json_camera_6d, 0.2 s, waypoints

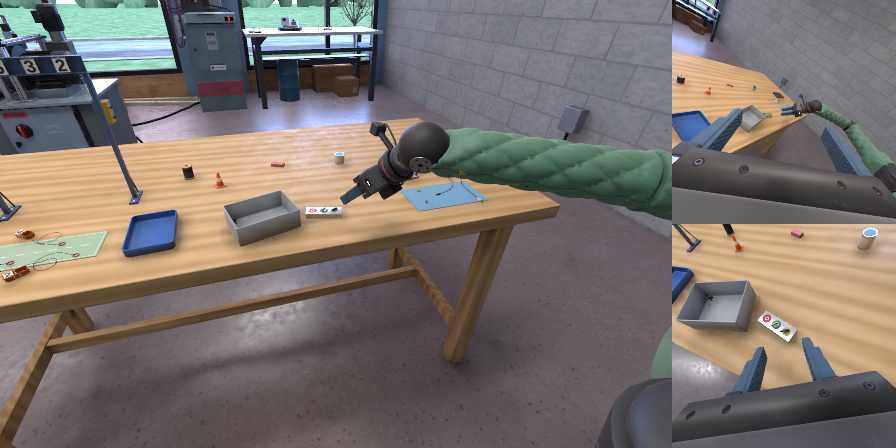R 42 -68 730, -53 31 79, 67 -42 61, 50. L -402 -79 323, 66 -33 67, 72 6 -69, 110. Camera 449, 0 -82 -57
{"right": {"position": [0.042, -0.068, 0.730], "rotation": [-0.523, -0.852, -0.016, 0.667, -0.421, 0.614], "gripper": 0.050}, "left": {"position": [-0.402, -0.079, 0.323], "rotation": [-0.188, -0.941, -0.282, 0.724, 0.061, -0.687], "gripper": 0.110}}

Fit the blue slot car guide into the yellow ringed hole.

{"done": true}
